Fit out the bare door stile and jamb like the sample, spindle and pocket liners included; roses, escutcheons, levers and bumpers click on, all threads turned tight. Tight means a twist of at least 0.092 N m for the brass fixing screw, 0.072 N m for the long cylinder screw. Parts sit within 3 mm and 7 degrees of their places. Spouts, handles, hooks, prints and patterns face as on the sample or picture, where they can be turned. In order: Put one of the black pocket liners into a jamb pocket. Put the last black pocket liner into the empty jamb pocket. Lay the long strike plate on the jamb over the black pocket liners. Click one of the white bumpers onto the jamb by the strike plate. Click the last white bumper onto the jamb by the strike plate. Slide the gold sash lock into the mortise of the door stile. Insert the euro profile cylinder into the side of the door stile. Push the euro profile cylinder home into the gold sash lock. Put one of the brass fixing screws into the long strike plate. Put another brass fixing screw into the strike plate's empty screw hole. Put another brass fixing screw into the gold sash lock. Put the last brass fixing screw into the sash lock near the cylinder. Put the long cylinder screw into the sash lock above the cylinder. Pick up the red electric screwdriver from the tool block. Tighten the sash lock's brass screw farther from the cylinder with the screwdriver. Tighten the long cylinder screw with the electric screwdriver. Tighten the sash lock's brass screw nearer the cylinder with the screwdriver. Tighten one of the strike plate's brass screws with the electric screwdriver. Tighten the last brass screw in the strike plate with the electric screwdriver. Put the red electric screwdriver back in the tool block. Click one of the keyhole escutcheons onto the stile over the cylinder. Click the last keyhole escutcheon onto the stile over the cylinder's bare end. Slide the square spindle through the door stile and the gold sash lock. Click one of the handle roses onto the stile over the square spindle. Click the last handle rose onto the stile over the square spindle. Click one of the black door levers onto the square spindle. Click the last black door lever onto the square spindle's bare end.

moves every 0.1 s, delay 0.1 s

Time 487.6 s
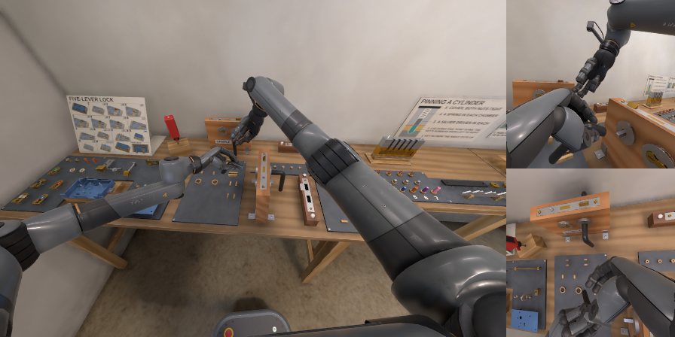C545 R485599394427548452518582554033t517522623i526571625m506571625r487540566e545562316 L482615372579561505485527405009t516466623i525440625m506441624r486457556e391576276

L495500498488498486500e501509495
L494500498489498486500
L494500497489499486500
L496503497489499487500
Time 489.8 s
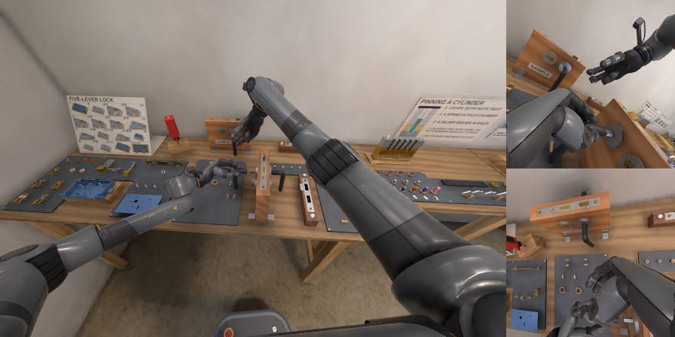C545 R485599394427548452518582554033t517522623i526571625m506571625r487540566e545562316 L486622369597523498498499400009t516466623i525440625m506441624r486457556e396591272

L504500499
hold
hold
hold
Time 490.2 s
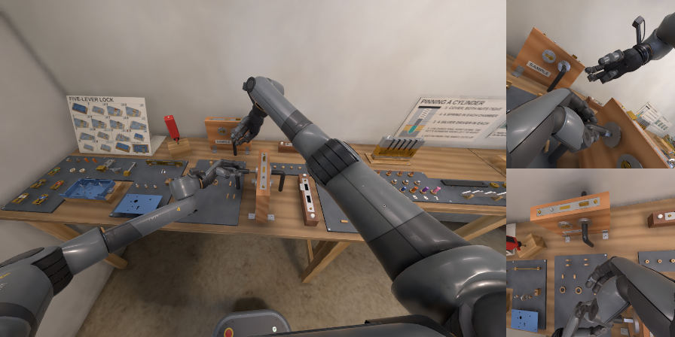C545 R485599394427548452518582554033t517522623i526571625m506571625r487540566e545562316 L488622369598522499499499400009t516466623i525440625m506441624r486457556e398593271

L501500500
L502500499
L504499499
L504499499
L504499500
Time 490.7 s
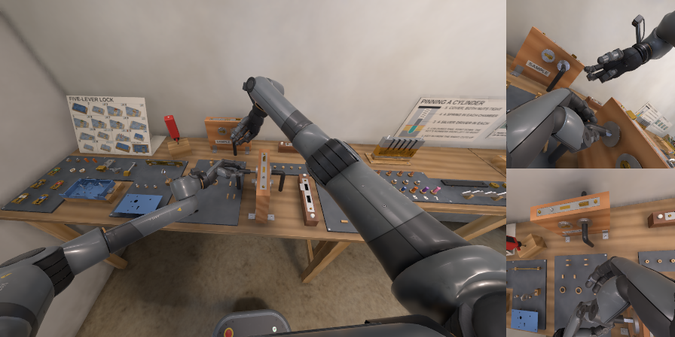C545 R485599394427548452518582554033t517522623i526571625m506571625r487540566e545562316 L489622369598522499499499400009t516466623i525440625m506441624r486457556e398593271

L503500500
L503500500
L503500499
hold
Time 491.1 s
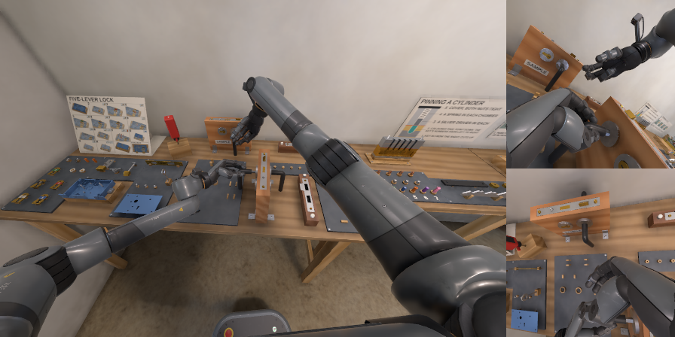C545 R485599394427548452518582554033t517522623i526571625m506571625r487540566e545562316 L490622369598522499499499400009t516466623i525440625m506441624r486457556e399593272

hold
hold
L500499500503500499500
L500499500510500499500
L502500499515500499500
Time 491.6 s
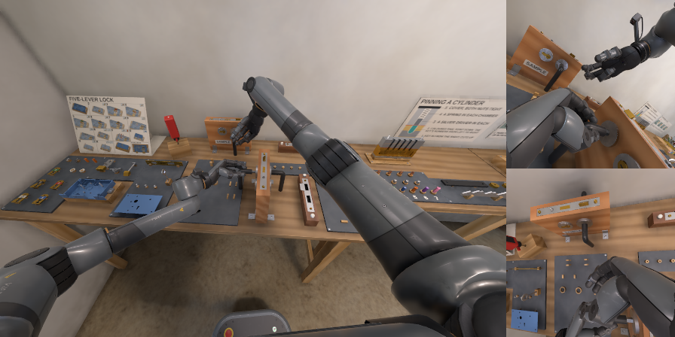C545 R485599394427548452518582554033t517522623i526571625m506571625r487540566e545562316 L491622369598521499499501400009t516466623i525440625m506441624r486457556e399594271

L503500499516500499500
L505500499513500499500
L505500500
L506500499
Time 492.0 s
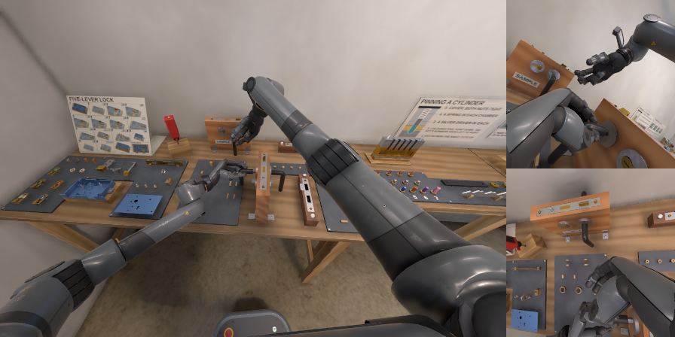C545 R485599394427548452518582554033t517522623i526571625m506571625r487540566e545562316 L492622369598520504499522402009t516466623i525440625m506441624r486457556e405603268

L505499500
L504499499
hold
L500500500
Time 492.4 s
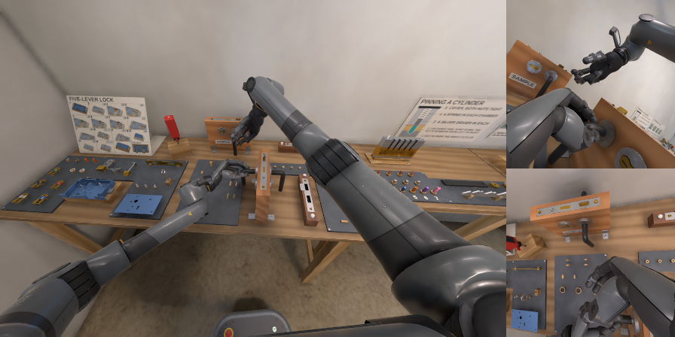C545 R485599394427548452518582554033t517522623i526571625m506571625r487540566e545562316 L494622369598520504499523403009t516466623i525440625m506441624r486457556e407604268

L498499500
L497499500
hold
L499500500497500500500
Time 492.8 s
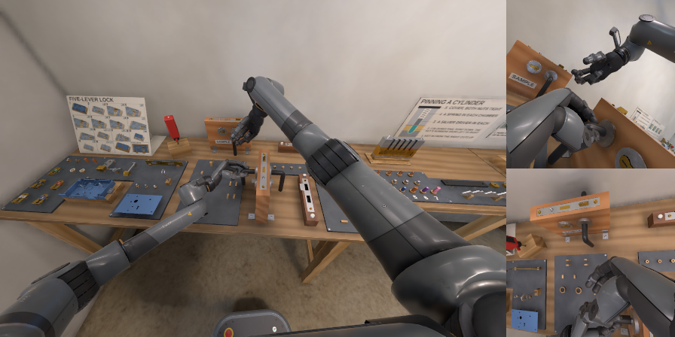C545 R485599394427548452518582554033t517522623i526571625m506571625r487540566e544562316 L493622369598520504499523403009t516466623i525440625m506441624r486457556e406604267

L499499500490500501500
L500499500485500501500
L500499501484500501500
L501500500487500501500
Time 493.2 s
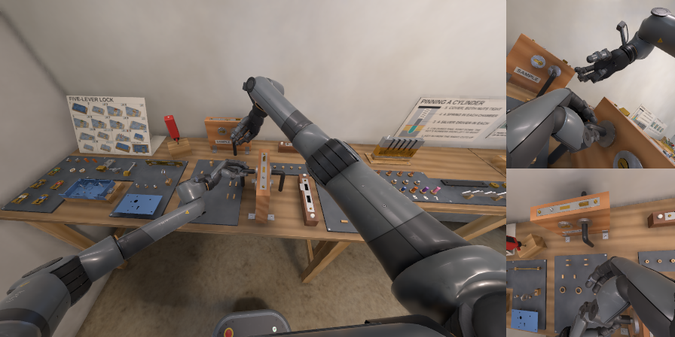C545 R485599394427548452518582554033t517522623i526571625m506571625r487540566e545562316 L493622369598521501499511401009t516466623i525440625m506441624r486457556e403599270

L503499500t507462480i498525488
hold
hold
hold
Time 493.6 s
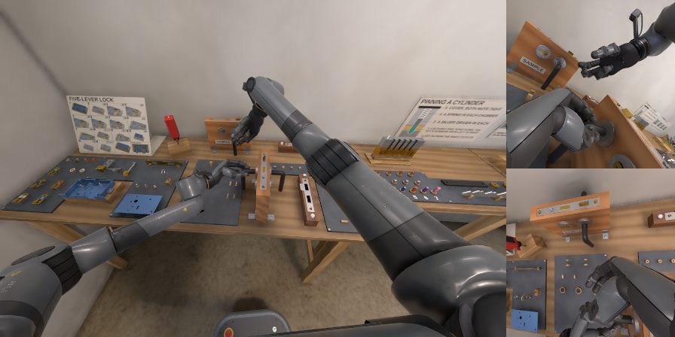C545 R485599394427548452518582554033t517522623i526571625m506571625r487540566e545562316 L494622369598521499499499400009t516466623i525440625m506441624r486457556e400594273

L501500500
L502500500
L503499499
L505499499
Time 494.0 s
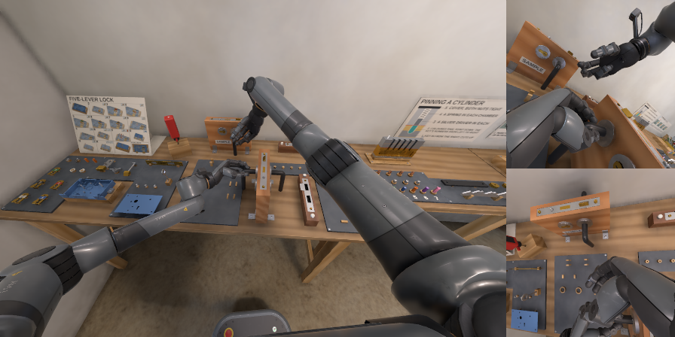C545 R485599394427548452518582554033t517522623i526571625m506571625r487540566e545562316 L494622369598521499499499400009t516466623i525440625m506441624r486457556e401595273

L507499499
L509499499
L511499498
R503499500 L512499498
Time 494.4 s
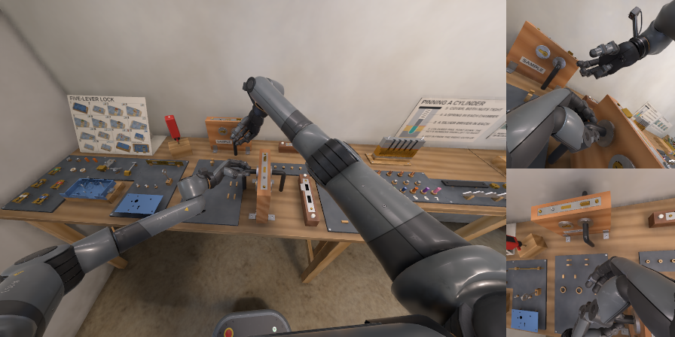C545 R486599394427548452518582554033t517522623i526571625m506571625r487540566e545562316 L495623369598521499500499400009t516466623i525441625m506442624r486457556e402595273

R504500500
R505500500
L512499498
hold
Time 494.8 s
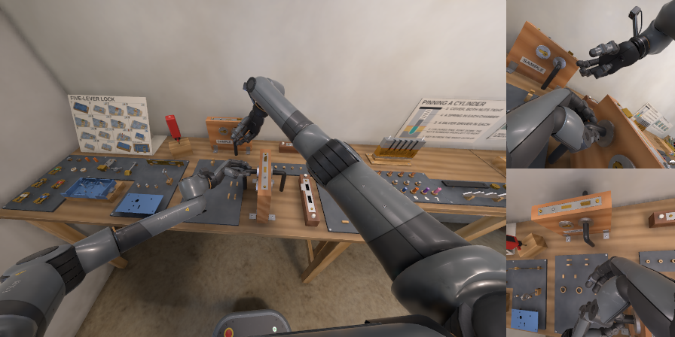C545 R486599394427548452518582554033t517522623i526571625m506571625r487540566e546562316 L496623369598522500500499400009t516466623i525441624m506442624r486457556e402595273

Lt507460478i498522490m500519490
L515499498
L517499498
R503500500 L519499497
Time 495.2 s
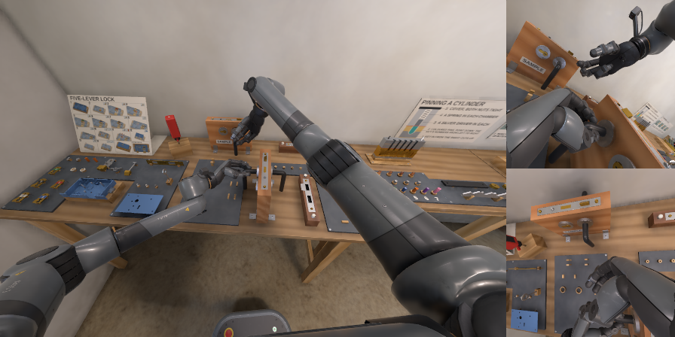C545 R486599394427548452518582554033t517522623i526571625m506571625r487540566e546562316 L496623370598522500500499400009t516466623i525441624m506441624r486457556e403595273

L520499497
hold
hold
L511499498t506465483i498519492m500516491
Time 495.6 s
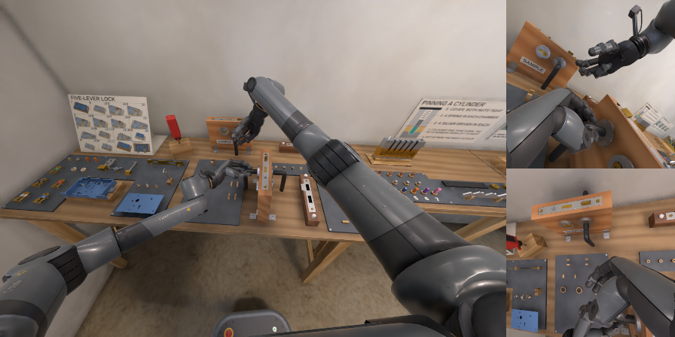C545 R486599394427548452518582554033t517522623i526571625m506571625r487540566e547562316 L497623370598522500500499400009t515466623i525441624m506441624r486457556e404596273

R505500501 L504499499t502484495i499508497m500507497
L496499500t500501500i500499500m500501500
L488499500t500501500m500499500
R499499499 L476500501t500501500i500499500m500499500
